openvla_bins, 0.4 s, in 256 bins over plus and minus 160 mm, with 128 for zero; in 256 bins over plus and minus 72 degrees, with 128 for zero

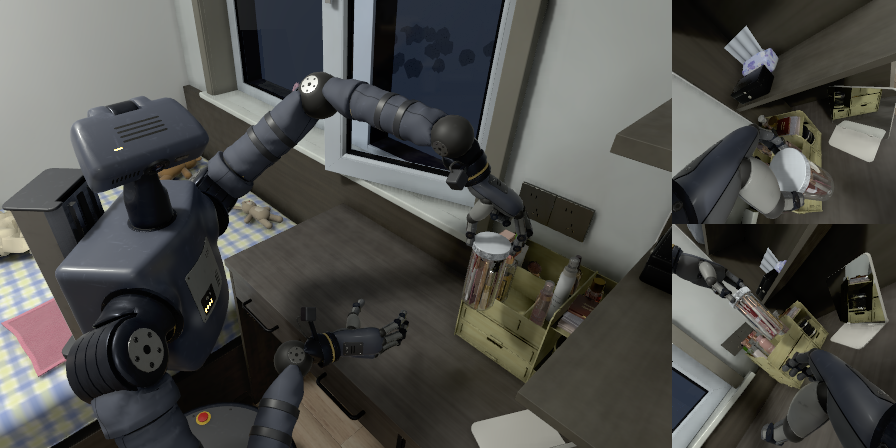R 97 186 964, 43 -43 80, 90 22 -37, 80, tips 15 -1 124, 21 94 125, 4 94 126, -13 95 122, -27 96 107. L 294 36 842, 0 82 58, -96 -16 23, 59, tips 16 -9 124, 24 -83 126, 7 -83 125, -10 -43 56, -22 -42 51. Base. Camera 880, 0 -82 -57

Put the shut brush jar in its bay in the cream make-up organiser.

128 128 128 128 128 128 213 128 128 128 128 128 128 128 128 128 128 128 128 128 128 128 159 133 136 128 89 101 117 127 128 128 128 128 128 128 128 128 128 128 128 128 128 128 128 128 128
